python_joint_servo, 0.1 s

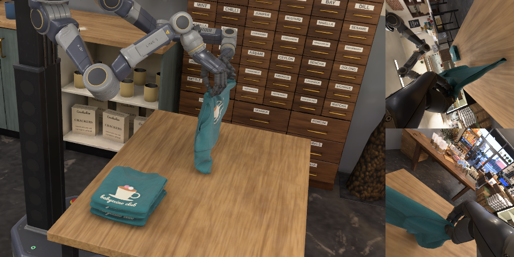R joints 24 65 -48 82 32 -91 30, 623 -153 1114, 2 0 -100, 100 2 2, 2, tips 16 42 121, 20 59 125, 4 59 124, -13 55 122, -28 56 109. L joints 42 61 -56 48 114 -84 -159, 629 199 1038, 69 -56 -46, 63 78 0, 0, tips 17 -44 122, 22 -59 126, 4 -53 123, -12 -52 122, -27 -53 109. Torso joints 663. Base. Camera 884 -1492 1642, -20 87 -44, 96 27 9
right.servo_j([0.422, 1.140, -0.838, 1.439, 0.564, -1.581, 0.522])
right.gripper.move(0.002)
right.move_thumb(0.016, 0.042, 0.121)
right.move_index(0.020, 0.059, 0.125)
right.move_middle(0.004, 0.059, 0.124)
right.move_ring(-0.013, 0.055, 0.122)
right.move_little(-0.028, 0.056, 0.109)
left.servo_j([0.726, 1.059, -0.978, 0.832, 1.996, -1.470, -2.768])
left.gripper.move(0.000)
left.move_thumb(0.017, -0.044, 0.122)
left.move_index(0.022, -0.059, 0.126)
left.move_middle(0.004, -0.053, 0.123)
left.move_ring(-0.012, -0.052, 0.122)
left.move_little(-0.027, -0.053, 0.109)
torso.move(0.663)
base.move(0.000, 0.000, 0.000)

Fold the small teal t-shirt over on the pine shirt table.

right.servo_j([0.439, 1.113, -0.846, 1.484, 0.555, -1.594, 0.532])
right.gripper.move(0.000)
right.move_thumb(0.017, 0.056, 0.115)
right.move_index(0.020, 0.048, 0.121)
right.move_middle(0.005, 0.055, 0.123)
left.servo_j([0.758, 1.046, -1.012, 0.873, 2.006, -1.460, -2.755])
left.move_thumb(0.018, -0.059, 0.115)
left.move_index(0.020, -0.045, 0.121)
left.move_middle(0.004, -0.051, 0.122)
left.move_little(-0.027, -0.054, 0.109)
